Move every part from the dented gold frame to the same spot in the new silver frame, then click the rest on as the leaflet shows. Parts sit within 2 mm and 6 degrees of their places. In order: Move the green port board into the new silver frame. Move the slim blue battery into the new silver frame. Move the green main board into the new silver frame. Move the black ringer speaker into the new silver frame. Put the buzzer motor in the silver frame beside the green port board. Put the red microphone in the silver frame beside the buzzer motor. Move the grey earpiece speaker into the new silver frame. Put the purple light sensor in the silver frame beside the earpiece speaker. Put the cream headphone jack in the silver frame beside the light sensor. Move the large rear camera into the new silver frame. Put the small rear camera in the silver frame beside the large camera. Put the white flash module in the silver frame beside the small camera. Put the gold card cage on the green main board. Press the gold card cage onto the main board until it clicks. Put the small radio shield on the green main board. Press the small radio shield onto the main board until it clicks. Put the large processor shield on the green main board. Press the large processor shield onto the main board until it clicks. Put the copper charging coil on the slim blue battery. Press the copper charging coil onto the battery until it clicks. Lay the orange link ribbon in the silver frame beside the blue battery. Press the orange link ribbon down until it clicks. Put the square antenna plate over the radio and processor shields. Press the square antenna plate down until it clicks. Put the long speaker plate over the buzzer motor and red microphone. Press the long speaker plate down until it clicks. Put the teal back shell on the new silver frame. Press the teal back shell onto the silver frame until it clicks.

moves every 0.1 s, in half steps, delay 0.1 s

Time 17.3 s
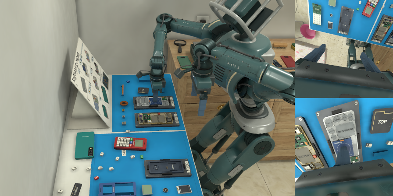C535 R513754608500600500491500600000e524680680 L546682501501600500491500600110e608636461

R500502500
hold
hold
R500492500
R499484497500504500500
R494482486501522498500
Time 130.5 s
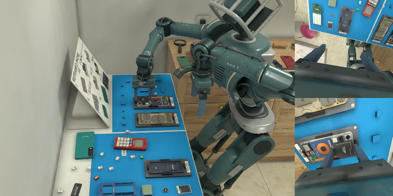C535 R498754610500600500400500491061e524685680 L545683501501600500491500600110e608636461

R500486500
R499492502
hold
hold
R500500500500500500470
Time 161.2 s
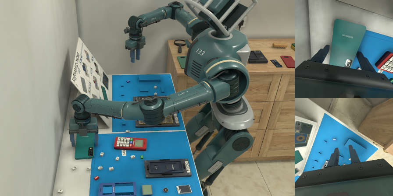C535 R486729666500600500565500576031e540676719 L437759530499600499600501510088e506690503

L500500500500500500488
hold
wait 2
L500498500
L500494500
L500484500
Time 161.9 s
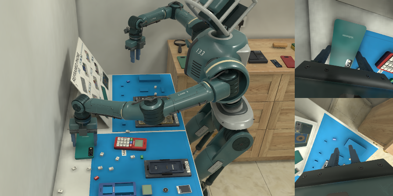C535 R486729666500600500565500576031e540676719 L437759530499600499600501510078e506690503

L500472500
L500456500
L502440501
L513440500500502500500
L532452499500508500500
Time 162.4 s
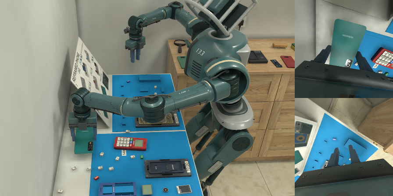C535 R486729666500600500565500576031e540676719 L437750530499600499600501510078e506685501

L557470499500518500500
L584488499500526500500
L605498503501532498500
L615502509501536498500e552492432
L615502518500540500500
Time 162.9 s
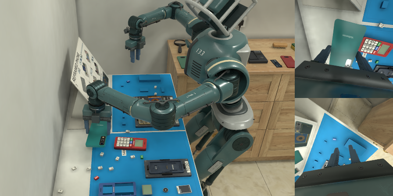C535 R486729666500600500565500576031e540676719 L455742530499600500600501491078e516682484

L612502528501542498500
L603504536499542497500
L595504543499540497500
L586502550499540497500
L578502557501542498500
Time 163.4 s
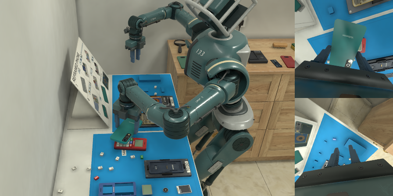C535 R486729666500600500565500576031e540677719 L484742538498600500589502455078e525681474

L571502567500542500500
L563502574500540500500
L553502583499540497500e449502557
L547500591499540497500e443502569
L539500598500540500500e441502586
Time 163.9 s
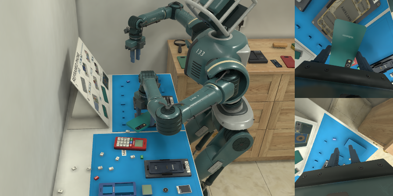C535 R486729666500600500565500576031e540677719 L503742557499600500565501424078e517683482

L532502605500540500500e442504596
L523500614500540500500e446506614
L517500622501540498500e455506623
L510510623501538498500e467508625
L503530619502534501500
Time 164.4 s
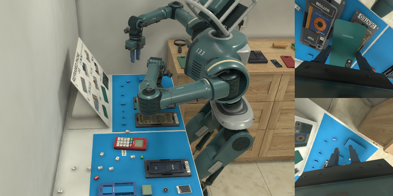C535 R486729666500600500565500576031e540677719 L511742587500600500532500405078e502684511

L498540601502528501500
L496538575502522501500
L494526545502512501500
L497512519
hold
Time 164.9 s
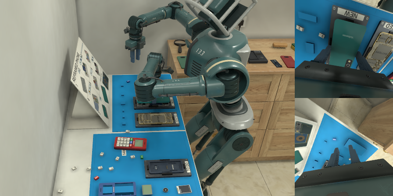C535 R486729666500600500565500576031e540676719 L511751610500600501509501400078e500688535

hold
hold
hold
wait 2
L500512500501502498500
L502522501
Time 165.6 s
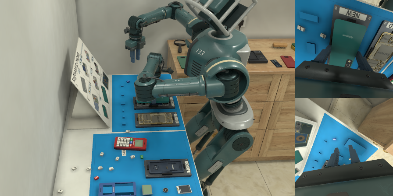C535 R486729666500600500565500576031e540676719 L511751611499600501509501400078e500689536

L503520499
L502512501
hold
hold
L500502500498500499506
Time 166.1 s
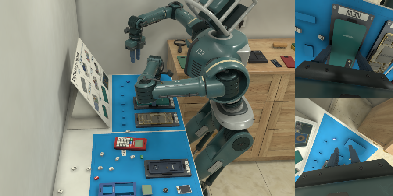C535 R486729666500600500565500576031e540676719 L511755611500600502508502400078e501691536

hold
L500500500
L500490500
L500482500
L500484500
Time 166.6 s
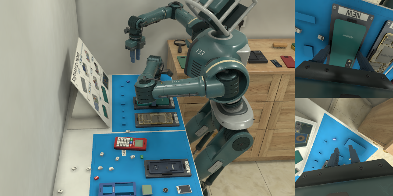C535 R486729666500600500565500576031e540676719 L511754611500600501508501400084e501690536

hold
hold
L500500500500500500460
hold
hold
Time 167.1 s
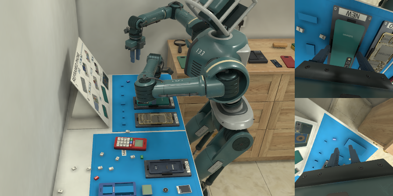C535 R486729666500600500565500576031e540676719 L511752611500600501508501400079e500689536

hold
hold
hold
hold
L500506500
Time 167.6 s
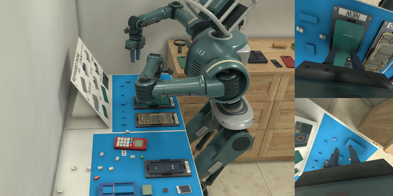C535 R486729666500600500565500576031e540676719 L511752611500600501508501400044e500689536

L500514500
L500526500
L500534500
L499536497
L499532497
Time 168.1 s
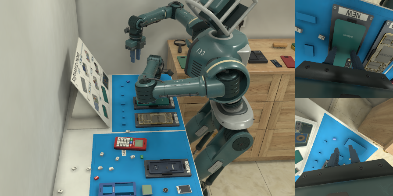C535 R486728665500600500565500576031e540676719 L511754611500600501508501400044e501690536

L501518498
L501504498
L501502498
hold
L500502500
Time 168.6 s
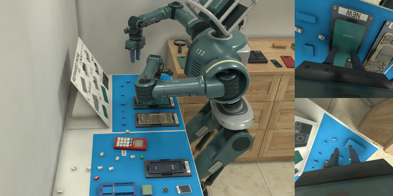C535 R486729666500600500565500576031e540677719 L511754611500600501508501400044e501690536

hold
L500500500
L500486500
L500466500
L500444500
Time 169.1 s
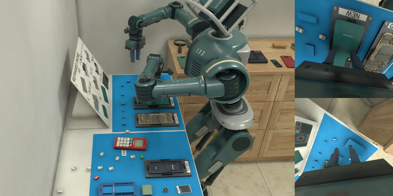C535 R486729666500600500565500576031e540676719 L511752611500600501508501400044e500690536

L502430496
L505422478
L507424456500500500516
L512440430
L516458411
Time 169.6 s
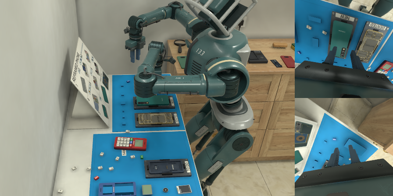C535 R486729666500600500565500576031e540676719 L513732604500600501508501400048e499680531

L518478401
L518494401498500499500
L517502400
L517502405
L514502422
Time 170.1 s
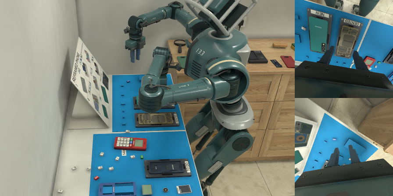C535 R486729666500600500565500576031e540676719 L517728578500600501508501400060e504678505

L511502445
L506502472
hold
L500500500497500501500
hold
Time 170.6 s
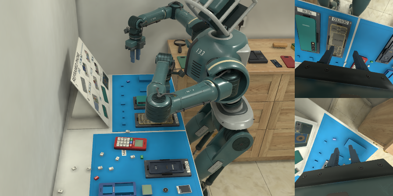C535 R486729666500600500565500576031e540676719 L519728567500600501508501400060e510678492

hold
hold
hold
hold
hold
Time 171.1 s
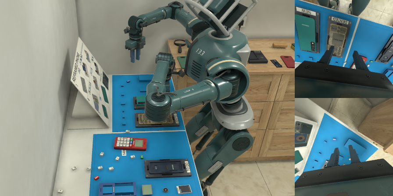C535 R486729666500600500565500576031e540676719 L519728567500600500508500400060e510678493

hold
hold
hold
hold
hold
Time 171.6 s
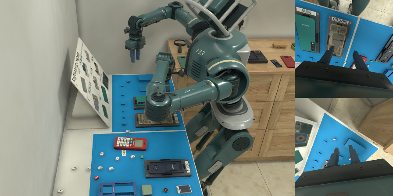C535 R486729666500600500565500576031e540676719 L519728567500600500508500400060e510678493

done
